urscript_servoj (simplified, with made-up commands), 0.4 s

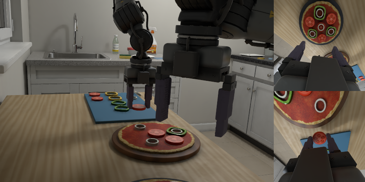R joints 63 36 -114 111 -58 -34 70, 284 -164 931, 0 0 -100, 100 -1 0, 49. L joints -13 16 -11 123 38 -111 18, 333 279 1033, 0 0 -100, 64 -77 0, 94. Torso joints 725. Base. Camera 543 667 1180, -28 -93 -23, -96 28 4
right: servoj([1.1066, 0.6357, -1.9927, 1.9361, -1.0123, -0.5888, 1.2199])
right: rq_move(122)
left: servoj([-0.2238, 0.2834, -0.1928, 2.1500, 0.6659, -1.9420, 0.3146])
left: rq_move(0)
set_torso([0.725])
set_base([0.000, 0.000, 0.0000])

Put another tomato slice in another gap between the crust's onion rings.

right: servoj([1.0271, 0.3947, -1.9595, 1.8911, -1.1365, -0.6624, 1.4489])
left: servoj([-0.2236, 0.2825, -0.1921, 2.1507, 0.6662, -1.9424, 0.3137])
set_base([0.000, 0.000, 0.0001])
